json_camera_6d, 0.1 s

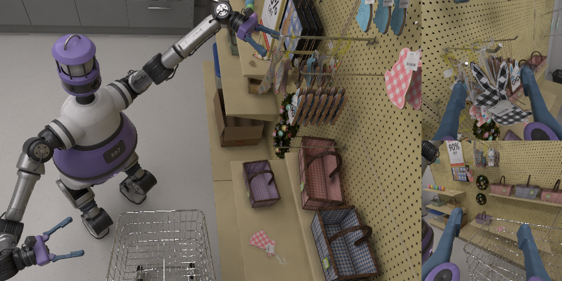R -440 310 1139, 86 -31 40, 44 85 -28, 100. L 214 -340 1242, 80 58 -16, -57 64 -51, 100. Camera 2306, 8 -58 -81
{"right": {"position": [-0.440, 0.310, 1.139], "rotation": [0.253, -0.422, -0.870, 0.442, 0.851, -0.284], "gripper": 0.100}, "left": {"position": [0.214, -0.340, 1.242], "rotation": [0.194, -0.502, -0.843, -0.575, 0.638, -0.512], "gripper": 0.100}}

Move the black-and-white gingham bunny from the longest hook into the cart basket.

{"right": {"position": [-0.440, 0.310, 1.139], "rotation": [0.253, -0.422, -0.870, 0.443, 0.851, -0.284], "gripper": 0.100}, "left": {"position": [0.230, -0.327, 1.239], "rotation": [0.191, -0.504, -0.842, -0.574, 0.639, -0.512], "gripper": 0.100}}
